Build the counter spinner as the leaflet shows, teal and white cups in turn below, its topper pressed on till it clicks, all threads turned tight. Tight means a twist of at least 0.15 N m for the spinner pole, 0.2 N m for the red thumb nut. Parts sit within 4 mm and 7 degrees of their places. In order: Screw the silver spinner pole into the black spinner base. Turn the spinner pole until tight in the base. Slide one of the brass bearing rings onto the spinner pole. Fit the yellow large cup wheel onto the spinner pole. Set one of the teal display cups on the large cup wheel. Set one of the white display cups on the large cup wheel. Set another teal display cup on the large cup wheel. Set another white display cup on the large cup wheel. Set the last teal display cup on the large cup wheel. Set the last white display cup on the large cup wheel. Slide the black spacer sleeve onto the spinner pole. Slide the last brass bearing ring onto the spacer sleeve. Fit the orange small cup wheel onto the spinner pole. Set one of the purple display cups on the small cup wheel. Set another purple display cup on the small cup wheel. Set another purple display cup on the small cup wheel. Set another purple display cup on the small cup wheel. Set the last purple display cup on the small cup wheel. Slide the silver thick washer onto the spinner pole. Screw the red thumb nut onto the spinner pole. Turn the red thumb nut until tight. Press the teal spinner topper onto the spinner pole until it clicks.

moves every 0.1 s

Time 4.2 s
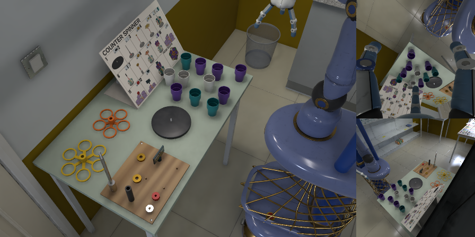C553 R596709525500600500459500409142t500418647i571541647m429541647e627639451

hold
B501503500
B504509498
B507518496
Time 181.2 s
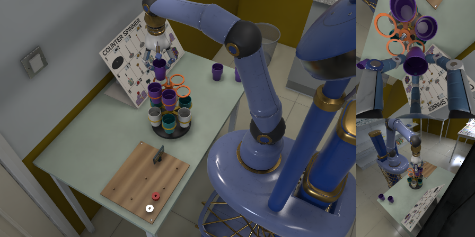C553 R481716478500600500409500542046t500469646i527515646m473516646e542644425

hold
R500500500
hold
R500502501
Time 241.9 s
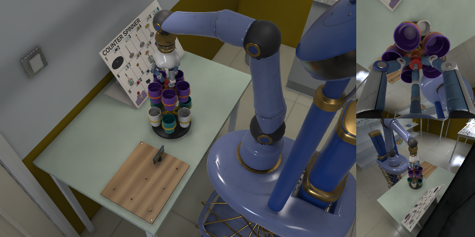C553 R490724467500600500599500483028t500479646i519511646m482511646e553641420

R500500500500475500500t500498500i501501500m498501500
R500501500500452500500t500498500i502501500
R500501500500441500500i502501500
R500500501500439500500t500499500m499501500
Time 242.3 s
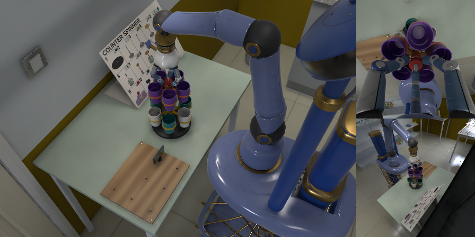C553 R490724467500600500592500539031t500477646i521512646m480512646e553641420

R500499500500438500500t500498500m498501500
R500500500500438500500
R500500500500438500500i501500500
R501500500500438500500i501500500
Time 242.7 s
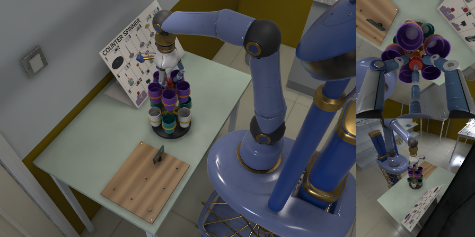C553 R490724467500600500527500596034t500475646i522513646m478512646e553641421

R500500500500438500500i501500501
R500500500500439500500
R500500500500439500500
R500499500500438500500
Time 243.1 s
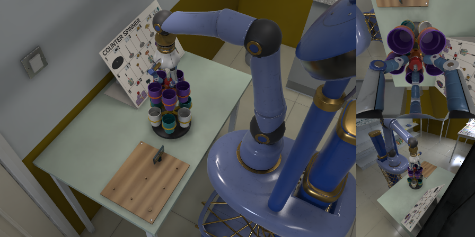C553 R490724467500600500442500582035t500475646i523513647m478513646e554641421

R500499500500438500500
R500500501500438500500
R500500500500439500500
R500500500500439500500
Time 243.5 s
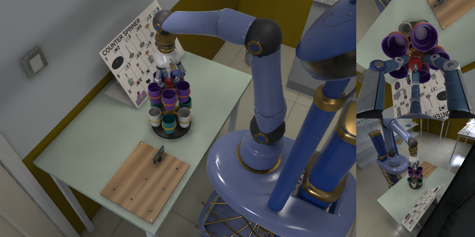C553 R490724467500600499400500506035t500475646i523513647m478513646e554641421

R500500500501438500500
R500500500501438500500
R500500500500439500500
R500500500500438500500
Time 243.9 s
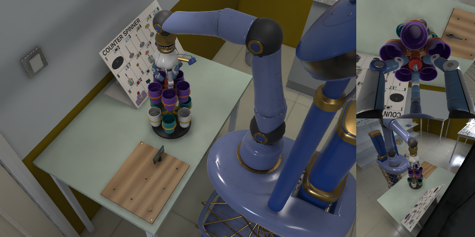C553 R490724467500600500433500426035t500475646i523513647m478513646e554641422

R500500500500438500500
R500499500500438500500
R500499500501438500500
R500500500501442500500
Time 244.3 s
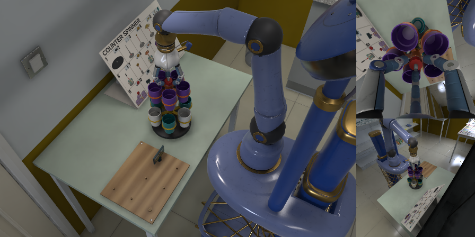C553 R490724467500600500517500401035t500475646i523513647m478513646e555641422

R500500500500463500500
R500500500500486500500
hold
hold
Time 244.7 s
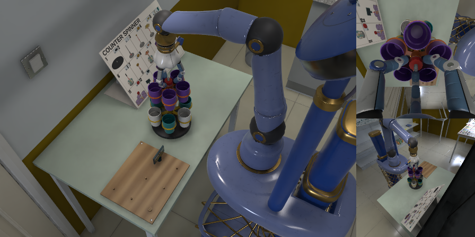C553 R490724467500600500548500412035t500475646i523513647m478513646e555641422

Rt500502500i497499500m502499500
Rt500504500i495498500m504498500
Ri495498500
Rt500504500i495497500m504498500
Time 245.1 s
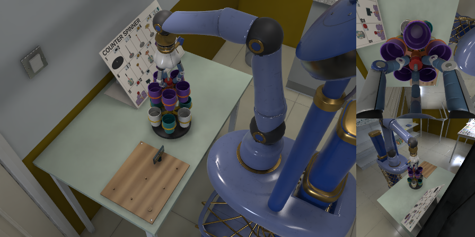C553 R490724467500600500547500412029t500478646i519512647m481511646e555641422

Rt500499500i500499499m504498500
Rt500502499i496497498m503498499
Rt500509496i487492493m511493494
Rt500513494i483490491m515491491
R500500501500503500500t500512495
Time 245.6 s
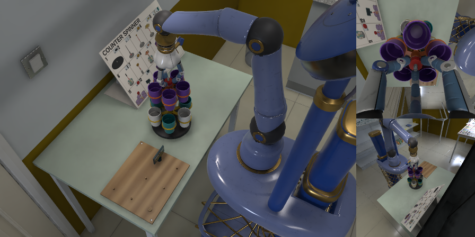C553 R490724467500600500547500412025t500479646i518510646m483509646e555641422

R500499500500522500500
R500499500500543500500i485491492m514493493
R500499500500554500500t500512495i483491491m514491492
R500499500499557500500t500514494i480490490m516490491
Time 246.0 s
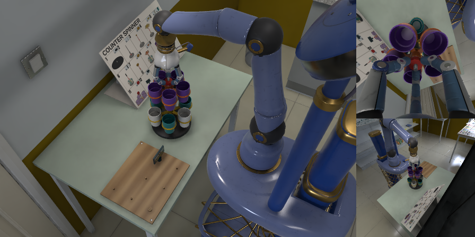C553 R490724467500600500488500401024t500480646i518509646m484510646e555641422

R500499500499557500500t500515493i478489488m518488489
R501499500500557500500t500516492i477489487m519488488
R500499500500556500500
R500499500500556500500m519488488
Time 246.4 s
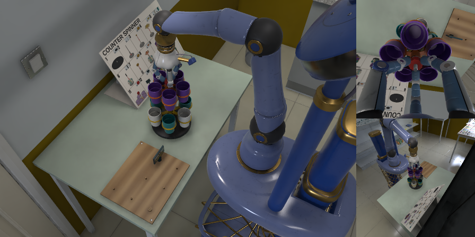C553 R490724467500600500419500441024t500480645i517510646m484510646e554641422

R500499500500556500500
R500499500500556500500
R500499500500557501500
R500499500500556501500
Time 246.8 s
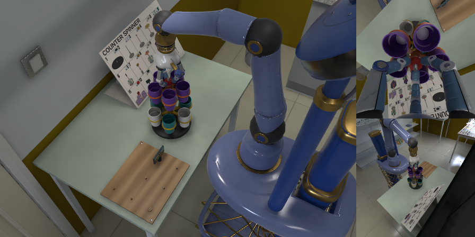C553 R490725467500600500402500519024t500480645i517510646m484510646e554641421

R500499500499557500500
R500499500499557500500
R500499500500556500500
R500499499500556500500
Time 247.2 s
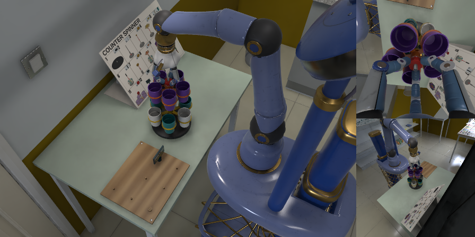C553 R490725467500600500446500584024t500480645i517510646m483510646e554641421

R500499500500556500500
R500499500500557500500
R500499499500556500500
R500499500500557501500
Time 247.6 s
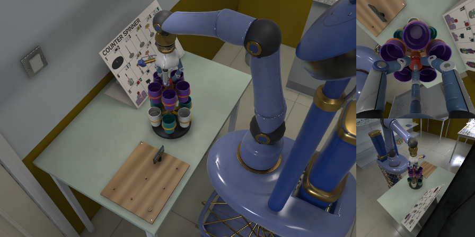C553 R490725467500600499525500597024t500480645i517510646m484510646e553641421

R500499500500556501500
R499499500500554500500i478490488m519487488
R499499500500542500500t500513494i480492490m515487490
R500499500500529500500t500511496i482495492m512487492
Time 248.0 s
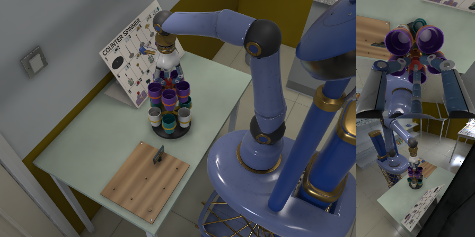C553 R490725467500600500580500560024t500480645i519507646m485512645e553641420

R500499500500522500500t500512495i479495490m513484491
R500499500500520500500t500514493i476495488m515482489
R500499500500521500500t500515492i475495487m515481488
R500499500500521500500i474496488m515480488
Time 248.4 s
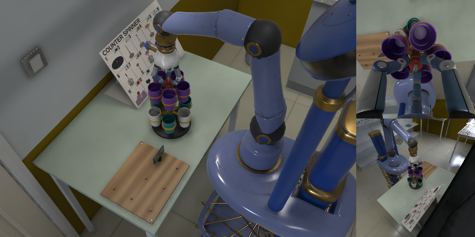C553 R490725467500600500594500534023t500480645i519506646m486513645e553641420

R500499500500521500500t500515493i474497487
R500499500500521500500
R500499500500521500500i473498487m513477488
R500499499500520500500i474500488m513476487
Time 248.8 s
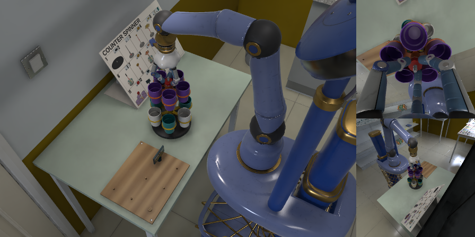C553 R490725467500600500600500505023t500480645i518504645m486515646e553641420

R500499499500521500500i475502489m513474487
R500499499500520500500t501515493i474504489m512473487
R500499498500513500500t501515493i474506489m511471487
hold
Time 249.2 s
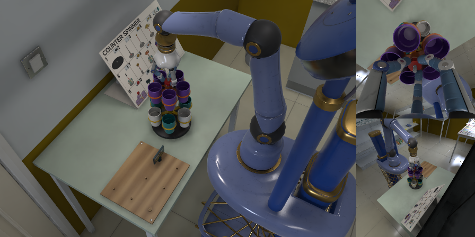C553 R490725467500600500599500484023t500480645i517503645m487516646e553641420

hold
Rt501512495i481502492m511479490
Rt500504498i494500498m504494497
Rt500499500i500501500m499500500
Ri500502500m498500500
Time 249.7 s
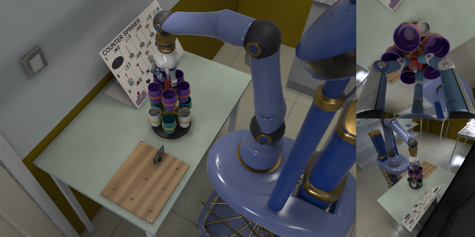C553 R490725467500600500599500484025t500479645i519502645m488518645e553641420

Rt500498500i500503500m497499501
Rt500498500i500503500m497499500
hold
R500500500i498502499
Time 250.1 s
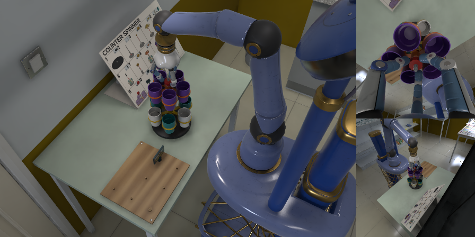C553 R490724467500600500599500483030t500477646i522505646m484517646e553641420

Rt500501500
hold
hold
R500490500t500495501i504506500m494502501
R500480498500499500500t500492501i507510500m491501501
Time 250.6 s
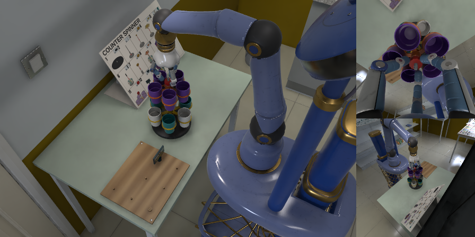C553 R490722467500600500599500483033t500476646i522508645m481518646e553641420

R498475492500492500500t500492501i507510501m491500501
R495476486500483500500i504506501m494498500
R492485478500473500500
R490494472500465500500t500499500m498499500
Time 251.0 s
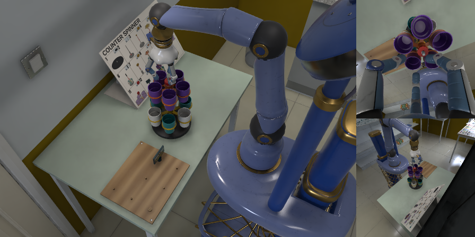C553 R487714460499600500599501513046t500469647i527516646m474516646e556640418

R489505469500462499500
R489513469500462499500
R490520471499462500500
R492524471499462500500
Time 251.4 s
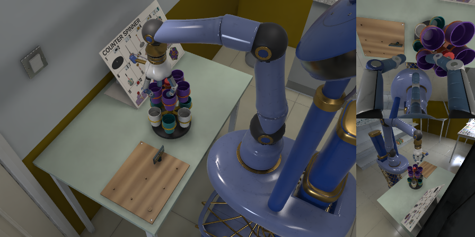C553 R483720447500600500577500564047t500469647i527516646m473516646e556640416

R493528473500462500500
R494530474500462501500
R496532476499462501500
R497532478499462500500
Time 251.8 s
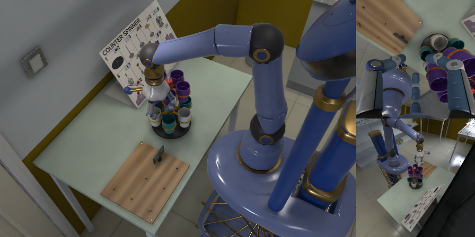C553 R481733436500600500532500595047t500469647i527516646m473516647e554640415

R497533480500462500500
R497533481500462500500e487503496
R498532483500462501500
R497532484500462501500
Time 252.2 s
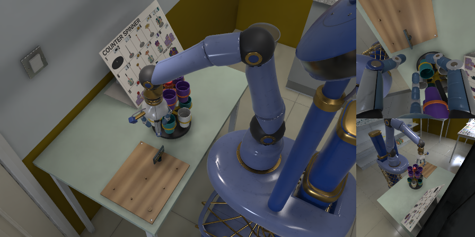C553 R479747429500600500477500597047t500469647i527516646m473516647e548642414

R497532486500462501500
R498532487500462500500
R498531487500462500500
R498529488500464500500
